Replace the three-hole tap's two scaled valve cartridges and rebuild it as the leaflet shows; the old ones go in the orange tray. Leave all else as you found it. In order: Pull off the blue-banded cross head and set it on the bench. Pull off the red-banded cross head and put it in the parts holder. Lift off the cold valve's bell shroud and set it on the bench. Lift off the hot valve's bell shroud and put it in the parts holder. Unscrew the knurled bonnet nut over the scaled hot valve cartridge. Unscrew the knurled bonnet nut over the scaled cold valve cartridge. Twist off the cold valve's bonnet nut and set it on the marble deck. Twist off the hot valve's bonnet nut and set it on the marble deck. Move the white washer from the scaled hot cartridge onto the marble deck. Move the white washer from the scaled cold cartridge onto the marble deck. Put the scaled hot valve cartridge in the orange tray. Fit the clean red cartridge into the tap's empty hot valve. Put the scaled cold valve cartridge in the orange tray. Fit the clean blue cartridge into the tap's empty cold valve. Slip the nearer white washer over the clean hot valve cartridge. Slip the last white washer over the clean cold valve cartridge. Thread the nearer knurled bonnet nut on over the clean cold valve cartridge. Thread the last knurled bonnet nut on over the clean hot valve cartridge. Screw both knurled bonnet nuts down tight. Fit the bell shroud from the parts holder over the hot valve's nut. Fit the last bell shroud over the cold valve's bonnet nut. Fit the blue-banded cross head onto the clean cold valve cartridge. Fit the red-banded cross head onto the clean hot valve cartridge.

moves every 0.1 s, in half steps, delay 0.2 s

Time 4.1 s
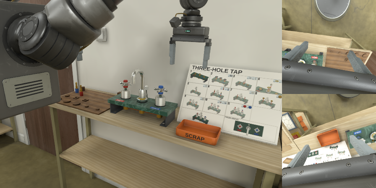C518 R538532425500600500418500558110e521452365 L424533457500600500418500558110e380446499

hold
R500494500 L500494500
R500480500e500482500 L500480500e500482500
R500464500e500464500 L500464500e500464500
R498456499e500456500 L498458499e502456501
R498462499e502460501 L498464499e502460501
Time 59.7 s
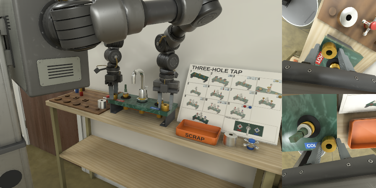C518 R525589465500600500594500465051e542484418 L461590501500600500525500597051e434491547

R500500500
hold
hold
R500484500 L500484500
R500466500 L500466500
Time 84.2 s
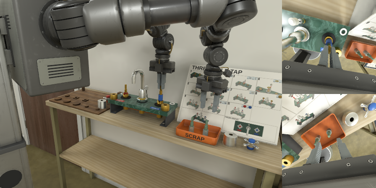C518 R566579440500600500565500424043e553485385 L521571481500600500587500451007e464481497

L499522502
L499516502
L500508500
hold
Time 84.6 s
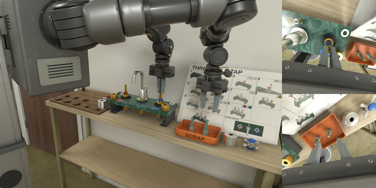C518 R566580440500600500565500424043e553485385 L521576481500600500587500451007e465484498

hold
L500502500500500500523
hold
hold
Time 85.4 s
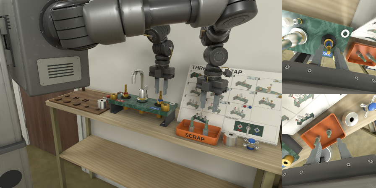C518 R566579440500600500565500424043e553485385 L521575481500600500587500451030e465484497

R488488516500506500500 L495434509500496500500
R479494530500510500500 L485428529500490500500
R470502543500514500500 L471438557500478500500
R461508557500518500500 L458450582499468502500
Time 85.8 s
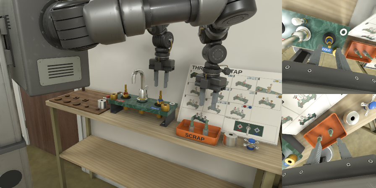C518 R564577443500600500562500421043e552484388 L520564483500600501589500454043e462476500

R455512567500520500500 L449454599499460502500
R453514570500522500500 L436468598500456500500
R451512569500524500500e484510568 L421490591500454500500e431480601
R452512567500524500500e479508570 L409516575500454500500e427486596
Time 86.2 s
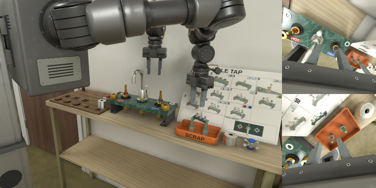C518 R555579456500600500550500413043e550487399 L510555502500600500598500480043e452469519

R452510567500524500500 L401542557499456502500e430506590
R455512567500522500500 L398560541499458502500
R458512564500520500500 L399566534499460502500
R461510557500518500500 L407564531500464500500
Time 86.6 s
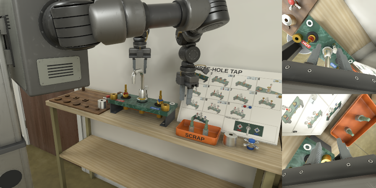C518 R545582470500600500534500406043e545490414 L490562514501600500599499512043e437470538

R465510549501518498500 L417564529500468500500
R472508539503514500500 L440564520502478501500
R479506530502510501500 L468566509500488503500
R487504521500508500500 L492558501
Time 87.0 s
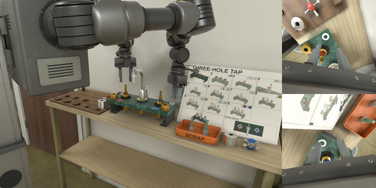C518 R538584481500600500522500403043e541493424 L473576520501600500594499534043e427480550

R491504513 L501540498
R493500508500502500500 L500522500
L498508499
hold
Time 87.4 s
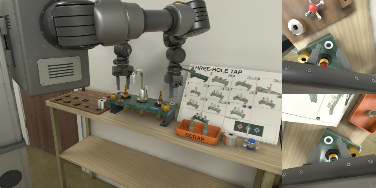C518 R536585484500600500518500402043e539494427 L472585520500600500594500535043e428487551

R500500500
hold
R503508500 L500506500e500496500
R503520500 L499520502
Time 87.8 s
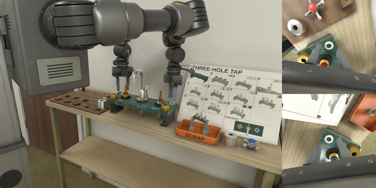C518 R536585484500600500518500402043e538494427 L472585520500600500594500535043e428487551

R503528500 L499528502
R501528498 L500528500
R500520500 L500520500
hold
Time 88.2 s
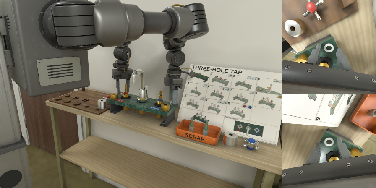C518 R536590484500600500518500402043e538497428 L472590521500600500594500535043e429490551

hold
hold
R500500500500500500460 L500500500500500500460
R500500500500500500460 L500500500500500500460
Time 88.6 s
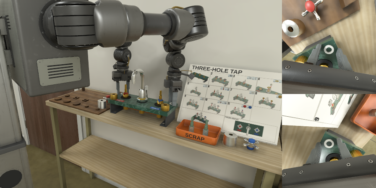C518 R536591484500600500518500402043e538498428 L471591521500600500594500535043e429491551

R500500500500500500460 L500500500500500500460
R500500500500500500462 L500500500500500500463
hold
hold
hold
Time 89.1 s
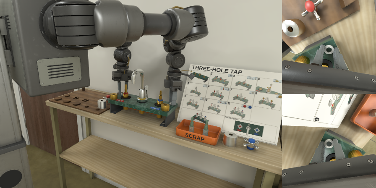C518 R536591484500600500518500402024e538498428 L472591521500600500594500535025e429491551

hold
R500486500 L498486499
R500470500 L498470499
R497442497e501446493 L500444497
R490422496500494500500e497428495 L502422491500494500500
R471414494500480500500e495424490 L508414472500482500500
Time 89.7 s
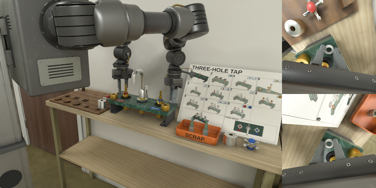C518 R536585484500600500518500402024e538493427 L472585520500600500594500535025e427487551

R452420488500466500500 L515420455500470500500
R447432485500462500500e491440492 L518432449500466500500
R451442489499464502500e484434497 L519442450500468500500
R457462492499470502500e484450500 L513464458499474502500
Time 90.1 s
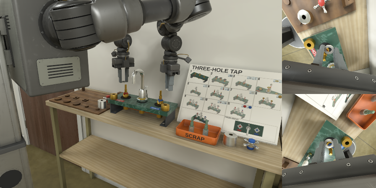C518 R528568482501600501538500407024e537478425 L474568513501600500586499552025e429476547

R466482494499478502500e490476502 L509484471499480502500
R480510496500486500500e499500502 L507510482500486500500
R492530501 L505530491
R497534500500498500500 L501534496500498500500
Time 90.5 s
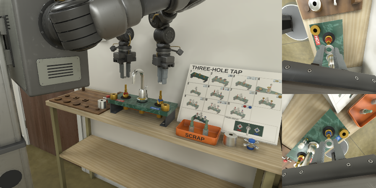C518 R521564481500600500553500415024e535472425 L476564506500600500577500564025e433473543

R500524500 L500524500
R500512500 L500512500
hold
R498500499
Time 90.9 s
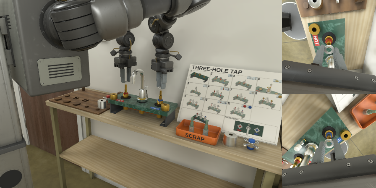C518 R521569481500600500554500416024e536475426 L477570506500600500576500565025e435477543

hold
R500502500 L500502500
R500512500 L499512502
R500524500 L499524502
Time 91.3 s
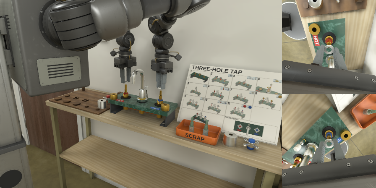C518 R521569481500600500554500416024e536475426 L477570505500600500576500565025e435477543

R500534500 L500534500
R502540501 L501538498e507524501
R500542500 L500540500e507526501
R500540500 L500540500e507526501
